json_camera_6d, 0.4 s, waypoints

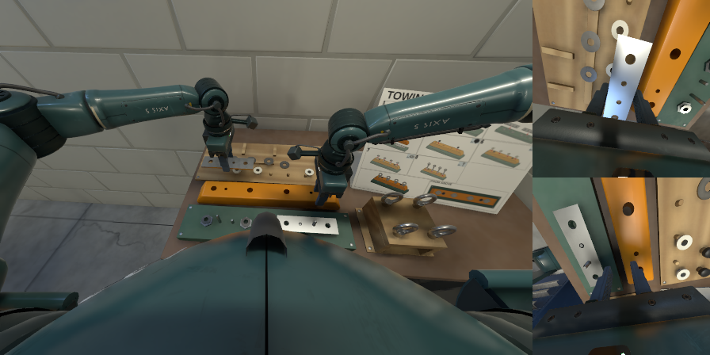R 143 47 479, 0 62 78, 7 -78 62, 32. L -120 -49 553, 0 61 79, -7 79 -61, 43. Base. Head 0 52. Camera 1332, 0 -62 -79
{"right": {"position": [0.143, 0.047, 0.479], "rotation": [-0.998, -0.052, 0.040, 0.066, -0.781, 0.621], "gripper": 0.032}, "left": {"position": [-0.120, -0.049, 0.553], "rotation": [0.998, 0.051, -0.040, -0.065, 0.790, -0.610], "gripper": 0.043}, "base": [0.000, 0.000, 0.000], "head": [0.001, 0.907]}

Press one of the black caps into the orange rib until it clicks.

{"right": {"position": [0.212, -0.050, 0.570], "rotation": [-0.998, -0.051, 0.041, 0.066, -0.782, 0.620], "gripper": 0.032}, "left": {"position": [-0.114, 0.054, 0.473], "rotation": [0.998, 0.051, -0.040, -0.065, 0.785, -0.616], "gripper": 0.034}, "base": [0.000, 0.000, 0.000], "head": [0.003, 0.907]}
